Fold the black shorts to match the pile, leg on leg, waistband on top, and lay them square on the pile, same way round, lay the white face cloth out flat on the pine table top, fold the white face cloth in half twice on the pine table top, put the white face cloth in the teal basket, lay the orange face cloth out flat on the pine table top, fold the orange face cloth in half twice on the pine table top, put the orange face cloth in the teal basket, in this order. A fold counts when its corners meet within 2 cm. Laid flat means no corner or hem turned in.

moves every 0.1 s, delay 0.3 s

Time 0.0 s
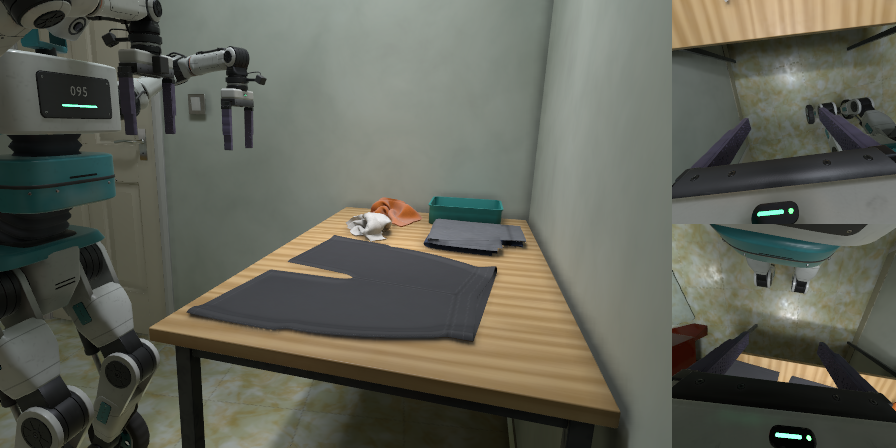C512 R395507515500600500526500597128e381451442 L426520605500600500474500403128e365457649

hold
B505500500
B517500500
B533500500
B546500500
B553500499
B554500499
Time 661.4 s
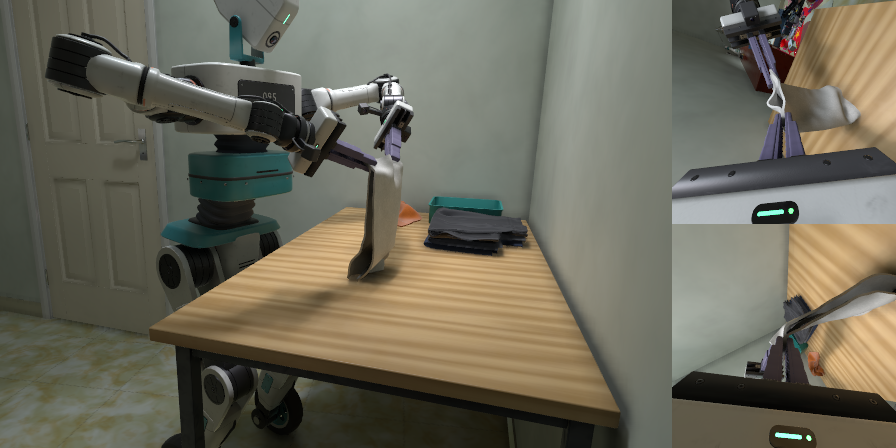C512 R521520493577532555448581527006e399478439 L535520511491550414461578549006e544471643

R510504497499499500500 L510504497500500499500
R509504497 L510504497
R509504497498500500500 L510504498501500499500
R509504498 L510504498
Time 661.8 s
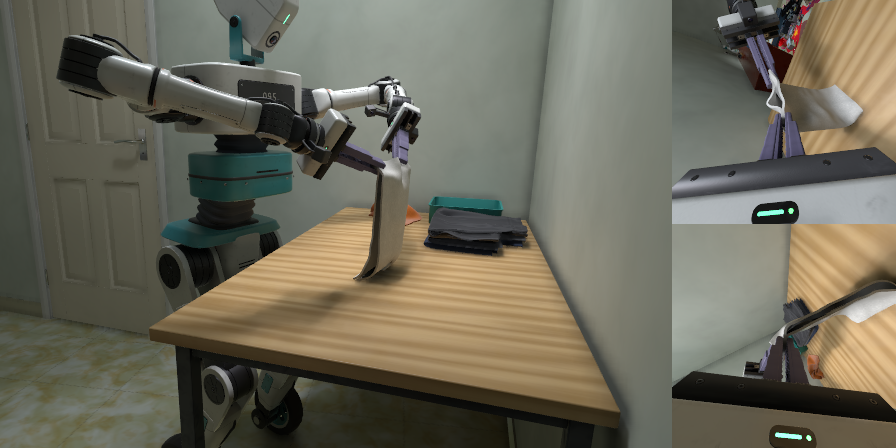C512 R526522492577533555447581525006e404479439 L539522510490550414462578550006e545473642

R510504497 L510504497
R509504497499499500500 L509504497
R509504497 L509504497501500499500
R508504497499500500500 L509504497
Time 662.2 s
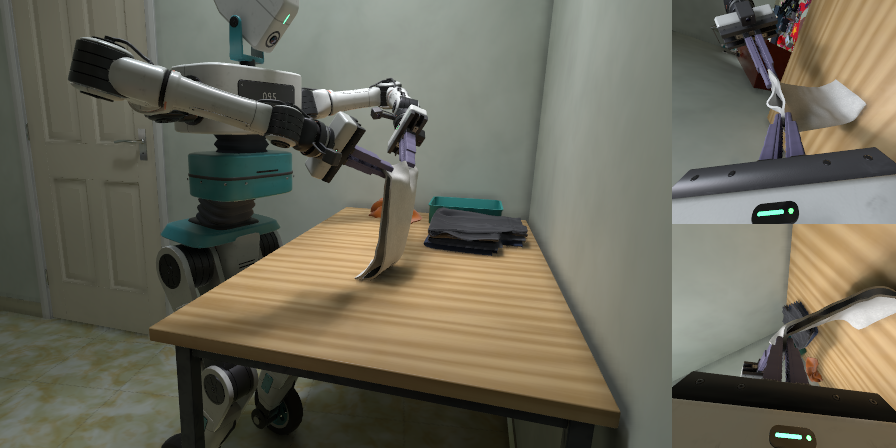C512 R530524491577534555447581523006e408480439 L544524509491551415464578551006e546475640

R506503498499500500500 L506503498
R504502498499500500500 L504502499
R502501499
L501501500
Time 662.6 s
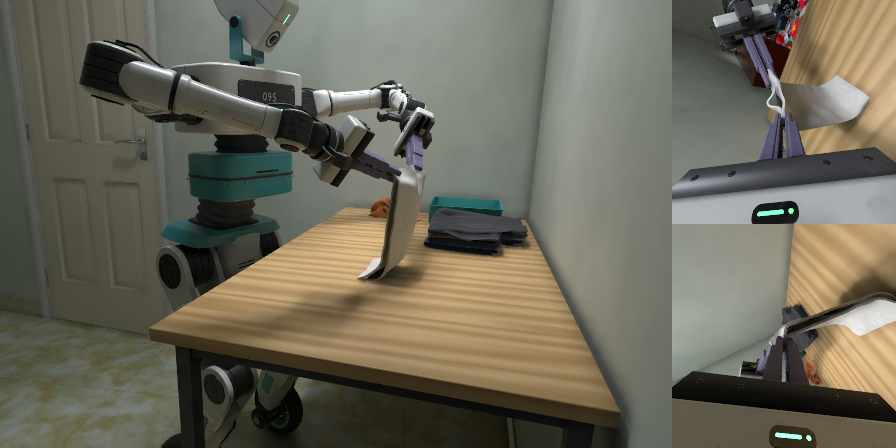C512 R534525490576535555447582522006e412481439 L548525508491552415464578551006e547477638

hold
L500500500
hold
hold
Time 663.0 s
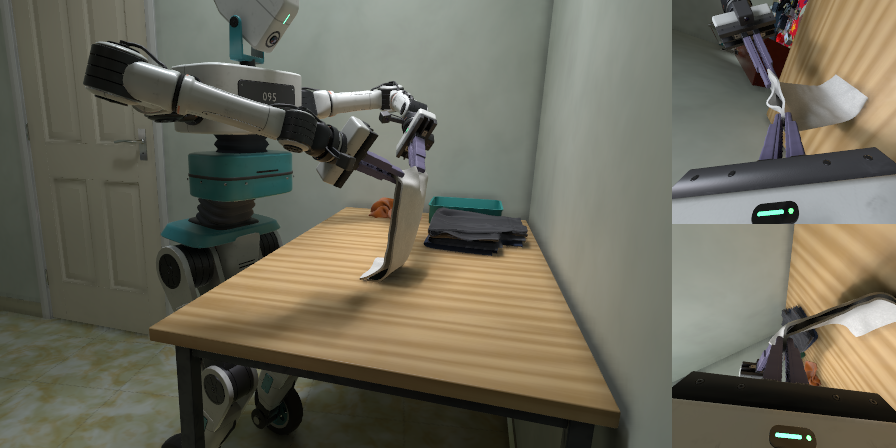C512 R535526489576535555447582522006e413481439 L549526507491552415464578551006e547477638

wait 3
R502501499499499500500 L501501499e500496498
R504503497 L503503498500500499500
R506506496499498500500 L506505497501499499500
R508507495499497500500 L507507496501498499500
R509508495498497500500 L508508495501498499500
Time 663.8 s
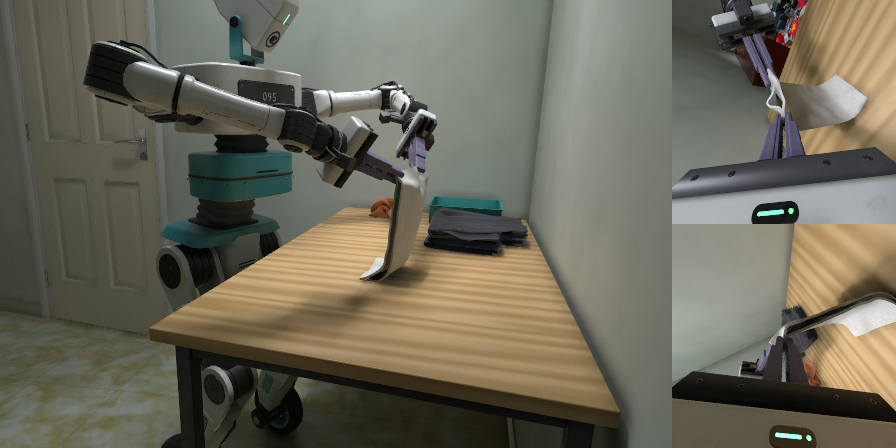C512 R535526489576535555447582521006e413481439 L549526507491552415464578551006e547477638

R510508494498497500500 L508508495501498499500
R510509494498497500500 L508509496501498499500
R509509494498497500500 L508509496500498498500
R509508494498497500500 L508508495500498499500
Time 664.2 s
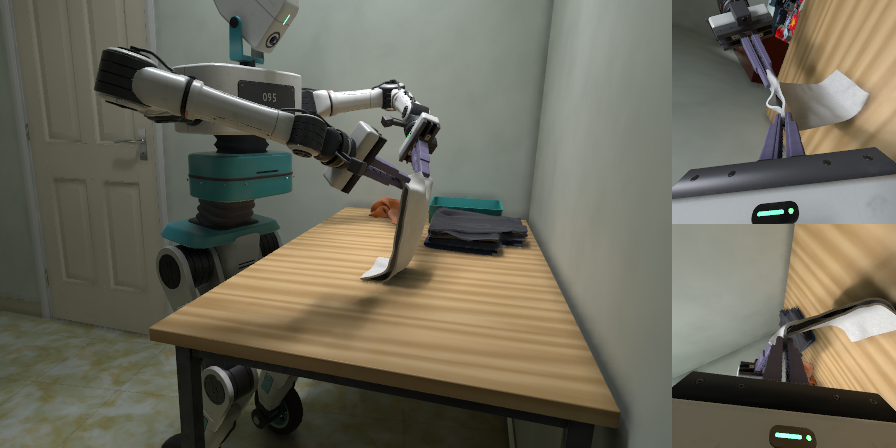C512 R538529487574536557446582517006e417483440 L552529505494553415464578551006e548476635

R510508494498497501500 L508508495501498499500
R510509494498497500500 L509509495501498499500
R509509494498498500500 L509509495501498499500
R509509494498498500500 L508509495501498499500
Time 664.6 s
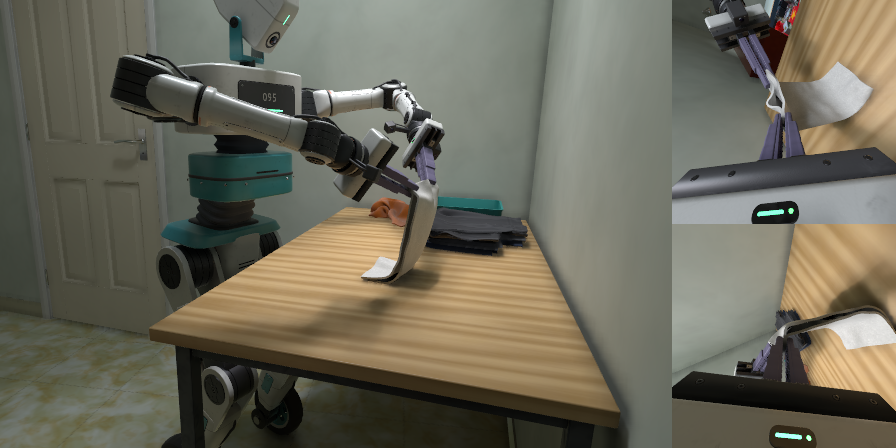C512 R543533484571538560445582513006e423486441 L555533503497553416464578551006e549476632

R510508494497498500500 L508509495501498498500
R510510495497497500500 L509509496
R510509495497497500500 L509508495501499499500
R510509494497498500500 L509509495501499499500
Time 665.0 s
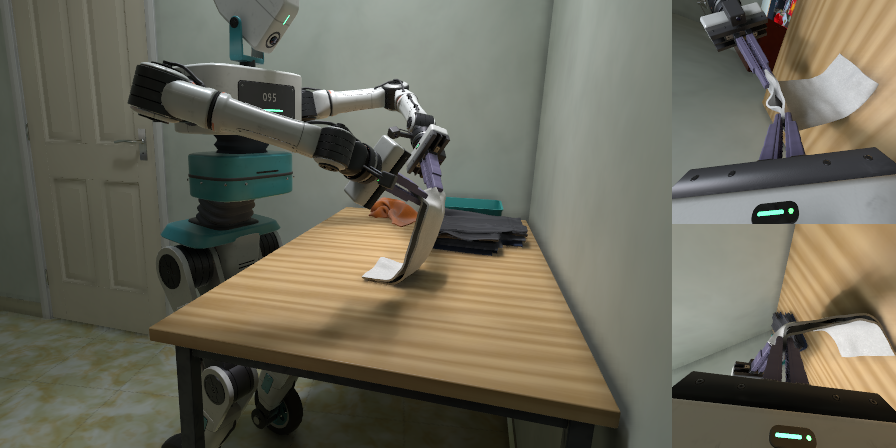C512 R547537482568540561444583508006e429488443 L558537501500555416464578551006e550476628

R509509494498498500500 L509509495501498498500e501495490
R509510494498498500500 L508510495e501495489
R509510494497498500500 L509509495501499499500e501498491
R509510495497498500500 L508509496502499499500e501501492
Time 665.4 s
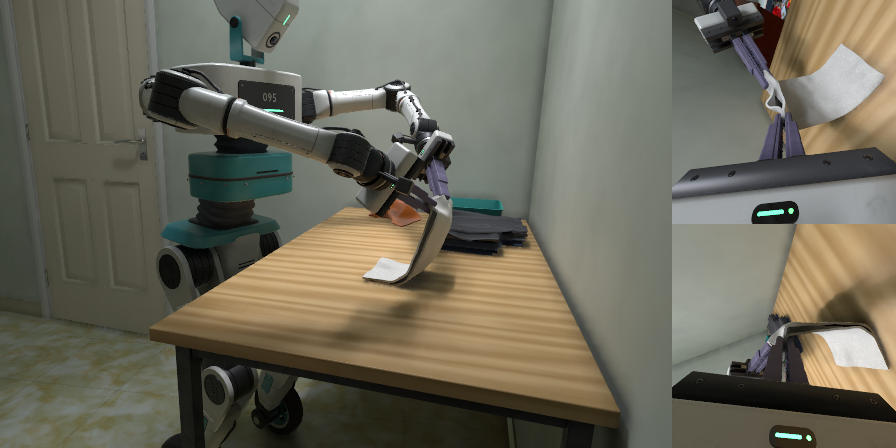C512 R551540479565543562444583502006e435491446 L562541499503556417464578551006e550477624

R509509495498498500500 L508508496
R507506496498498500500 L506507497501499499500
R504504498 L504505498
R502502499 L503501499
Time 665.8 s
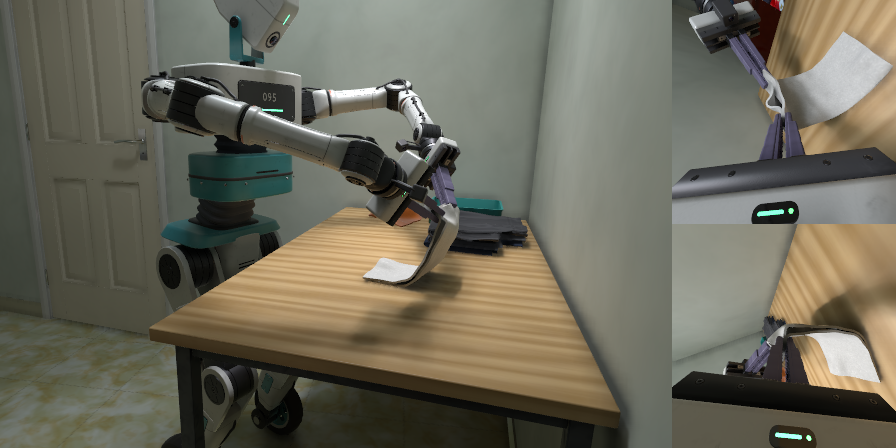C512 R555545477563545563444583497006e442494449 L566545497505557418465578552006e551476620

hold
hold
hold
hold
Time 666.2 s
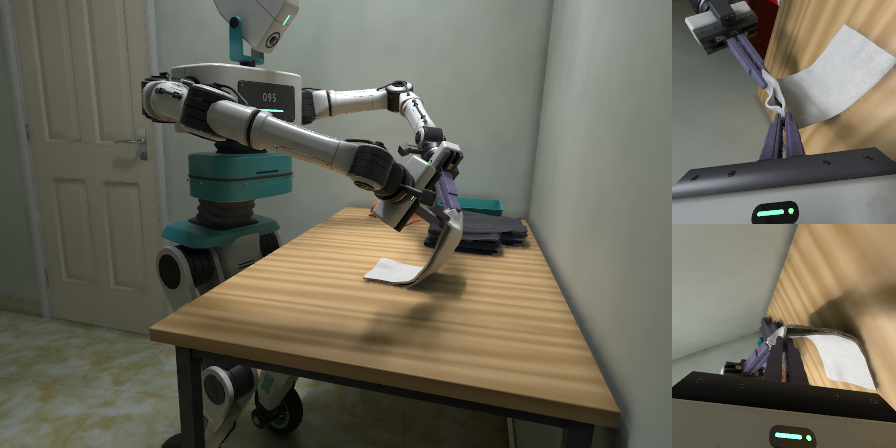C512 R557547475562546564444583495006e446495452 L568547495507558419465577552006e551478618

R498501500499499500500 L498501500
R497502501 L497502501501500499500e500496497
R496503501498498500500 L495503502501499499500e499490496
R494505502498498500500 L493504502501499499500e499490496
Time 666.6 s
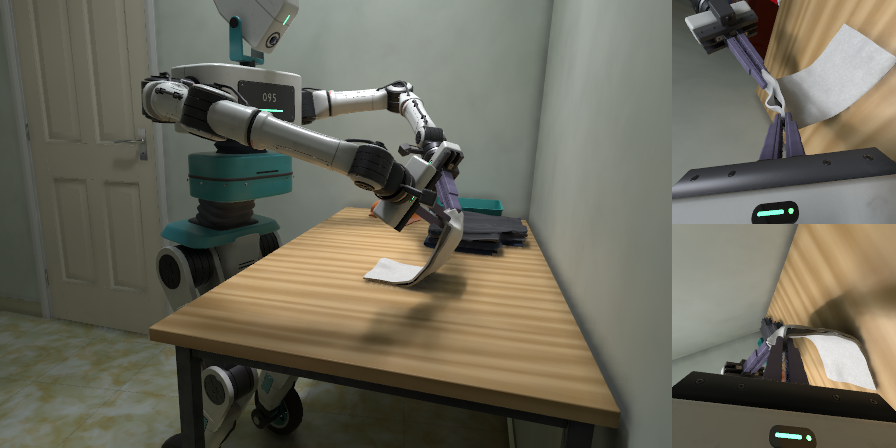C512 R557547475562546564444583495006e446495452 L568547496507558419465578552006e551478618

R492506503497497500500 L490507503502500499500
R490508504496497500500 L489508504502500498500
R489508504496496500500 L488509505502499498500
R489509503496496500500 L489509505502499498500
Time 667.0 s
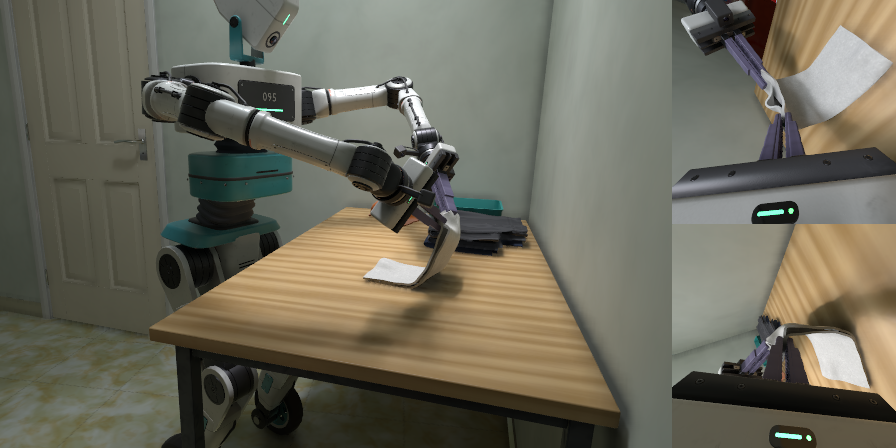C512 R555549476560548564444582491006e445495451 L565548496508559420466577553006e551475617

R490509504495497500500 L489509504502500498500
R489509504495498500500 L489509504502500498500
R488508504495498500500 L489509504502500498500
R488509504495497500500 L489509505502501498500
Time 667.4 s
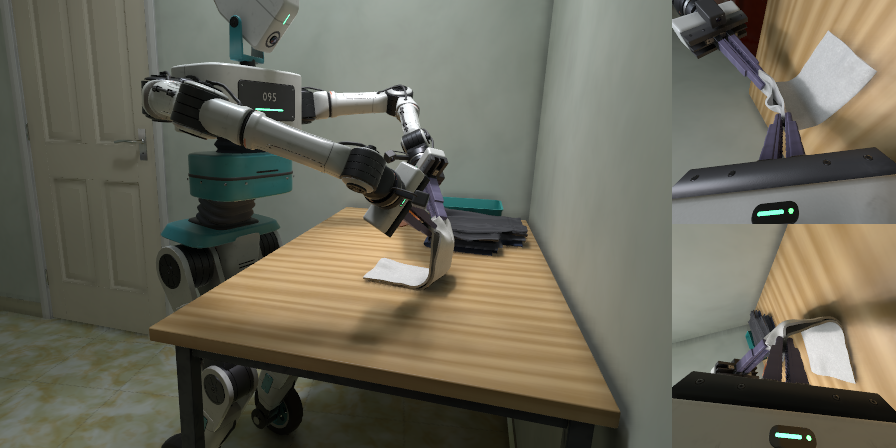C512 R550552478557552564445582483006e442494450 L560552498511561422467577555006e551481620

R489509504496497500500 L488510505502501498500
R489510505496498500500 L488510504502501498500
R489510505495498500500 L489510504503501497500
R488510504495498500500 L489509504503501497500
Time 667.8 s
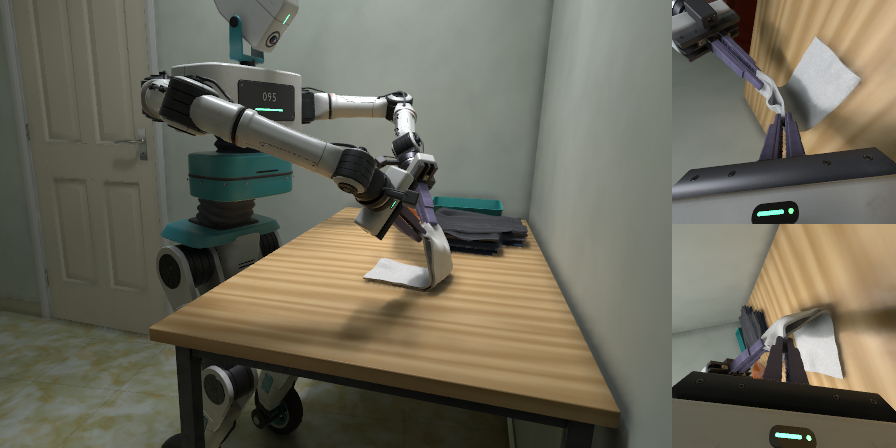C512 R545556480555556562445580475006e439493448 L556556500512563423470576558006e551485622

R489510505495498499500 L488510504502501498500
R489510505495498499500 L488510505502501498500
R489510504496497500500 L490510505502501498500
R489510504496497500500 L489510504502501498500
